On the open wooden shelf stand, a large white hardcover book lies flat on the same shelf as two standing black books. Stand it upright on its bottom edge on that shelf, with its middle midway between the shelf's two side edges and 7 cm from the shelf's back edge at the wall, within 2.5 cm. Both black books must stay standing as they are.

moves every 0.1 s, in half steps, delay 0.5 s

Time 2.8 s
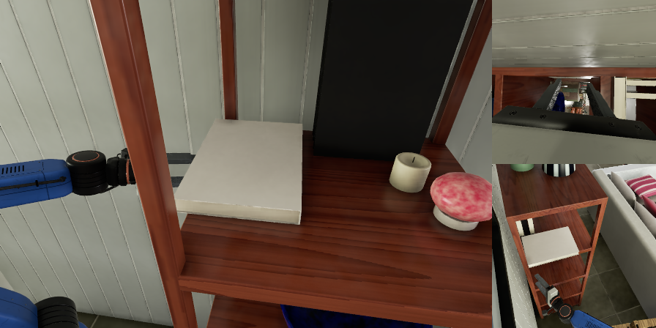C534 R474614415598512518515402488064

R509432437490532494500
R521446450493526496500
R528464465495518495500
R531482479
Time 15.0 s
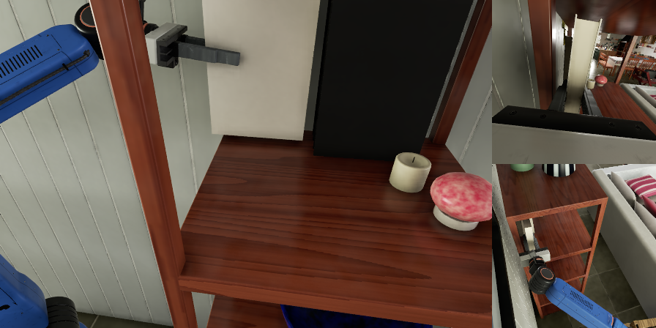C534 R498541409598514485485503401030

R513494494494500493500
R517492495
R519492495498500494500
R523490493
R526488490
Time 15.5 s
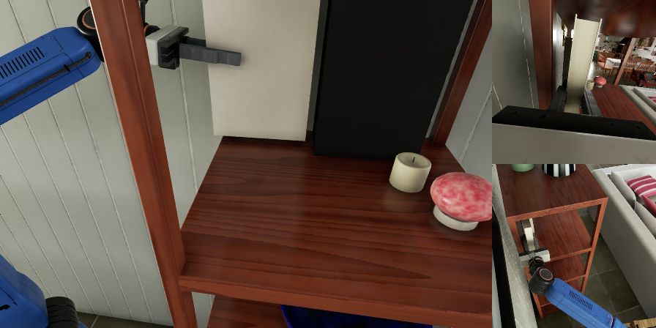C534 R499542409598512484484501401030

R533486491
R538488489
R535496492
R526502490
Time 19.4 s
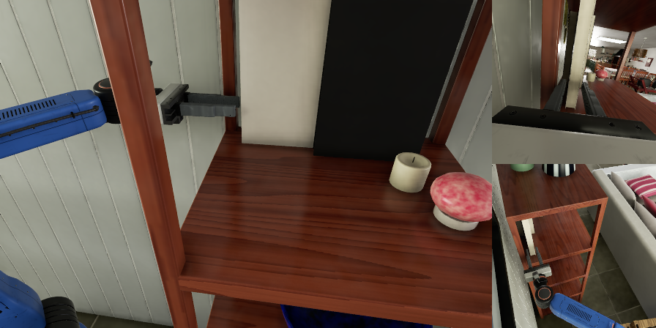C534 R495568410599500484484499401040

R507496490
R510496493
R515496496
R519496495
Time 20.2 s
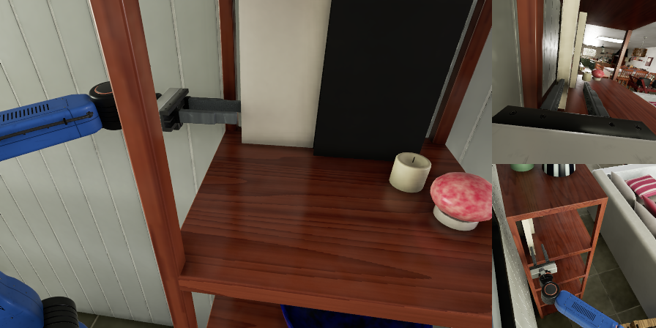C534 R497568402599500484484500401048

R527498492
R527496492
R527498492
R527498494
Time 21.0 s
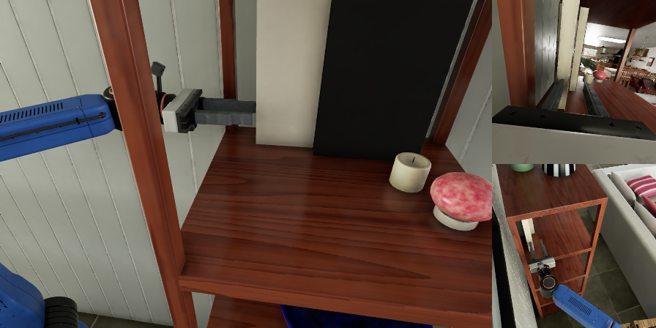C534 R506568400599500485485500401048

R527496492
R525498493
R525496493
R525496493
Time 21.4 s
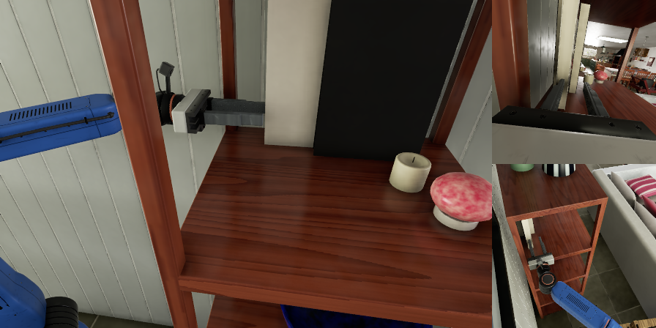C534 R510568400599500484484500401048

R527498492
R525498493
R519498495
hold
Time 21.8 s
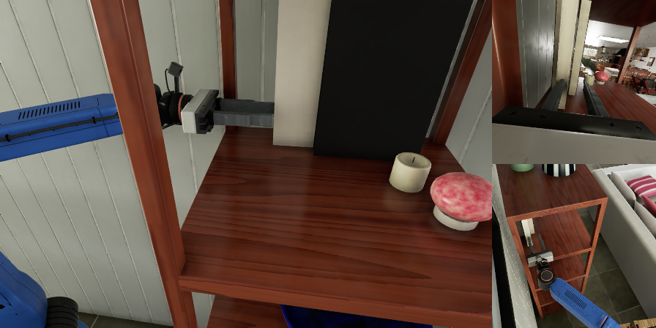C534 R515568399599500484484500401048

hold
hold
hold
R485496500
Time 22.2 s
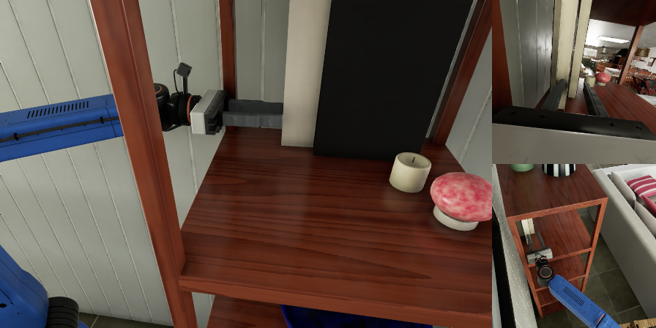C534 R520568398599500485485500401048

R469496502
R445492503
R426494504500500500532
R410494505
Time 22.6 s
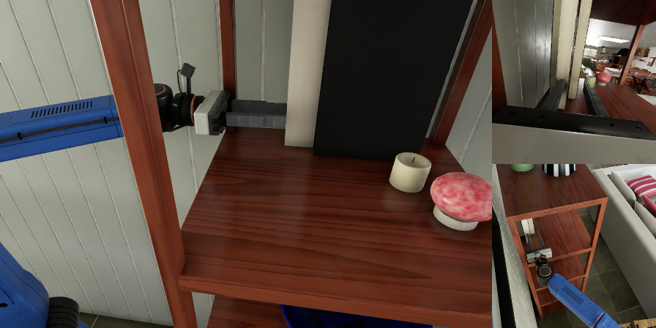C534 R521568398599500484484500401048

R401496503
R398496500
R399496497
R409496495
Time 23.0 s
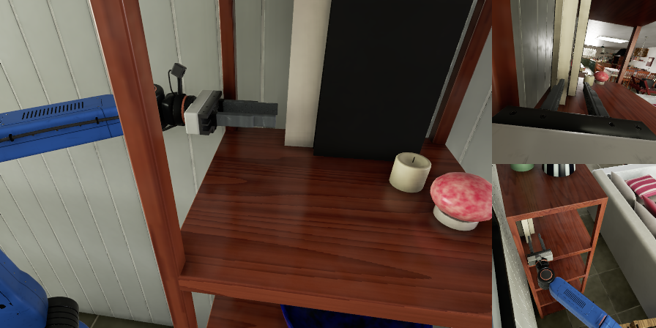C534 R514569398599500484484500401048

R422496495
R443498495
R461496494
R480496495
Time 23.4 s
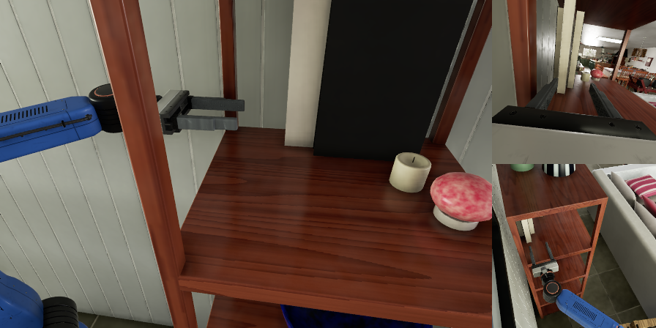C534 R495568399599500484484500401080

R491496498
hold
hold
hold
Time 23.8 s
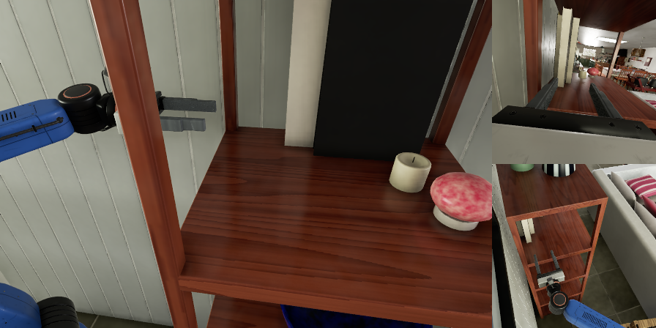C534 R481568398599500484484500401080

hold
hold
hold
hold
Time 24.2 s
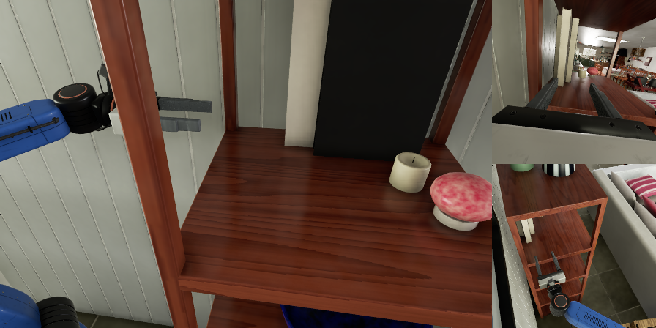C534 R479568398599500484484500401080

hold
hold
hold
hold
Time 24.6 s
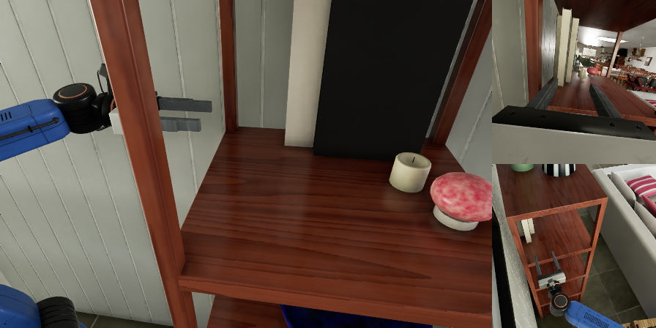C534 R479568398599500484484500401080

hold
hold
hold
hold
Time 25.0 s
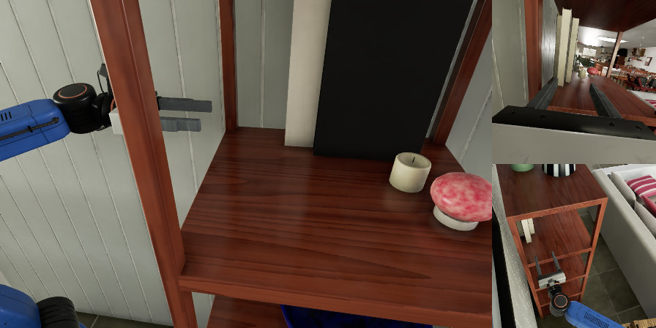C534 R479568398599500484484500401080

done
